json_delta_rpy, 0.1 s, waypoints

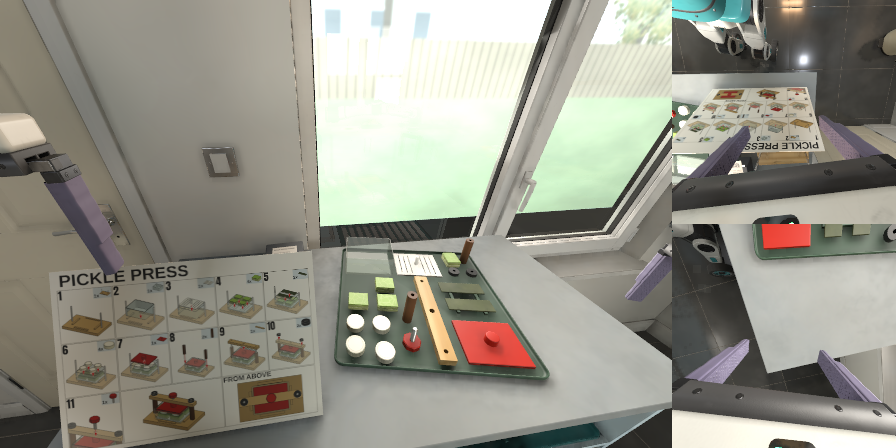R 475 -624 130, 0 0 -100, 97 -23 0, 128. L 358 356 335, 0 0 -100, -29 96 0, 128. Base. Camera 160 3 522, 86 3 -51, 3 -100 0

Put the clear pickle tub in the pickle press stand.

{"right": {"position": {"x": -0.2, "y": -1.1, "z": -0.8}, "rotation": {"roll": 0.0, "pitch": -0.1, "yaw": 0.0}}, "left": {"position": {"x": 0.0, "y": -0.4, "z": 0.2}, "rotation": {"roll": 0.2, "pitch": 0.4, "yaw": -0.6}}, "base": {"forward": 6.6, "left": 0.2, "turn_left": 7.7}}
